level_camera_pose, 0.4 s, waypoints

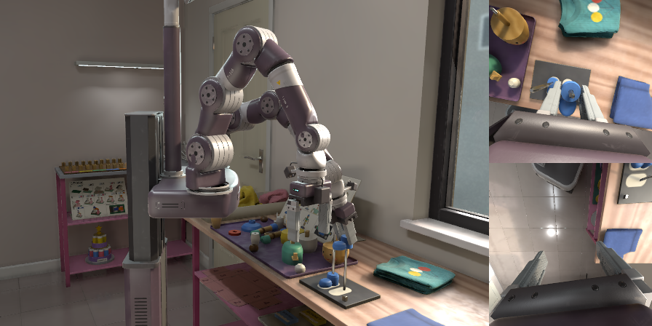R 158 318 1010, 0 100 0, 78 0 63, 94. L 316 424 1293, 33 92 21, 51 1 -86, 37. Base. Camera 606, 0 15 99, 100 -1 0
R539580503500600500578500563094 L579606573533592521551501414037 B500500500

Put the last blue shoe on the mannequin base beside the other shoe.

L579630573533592520551500414027
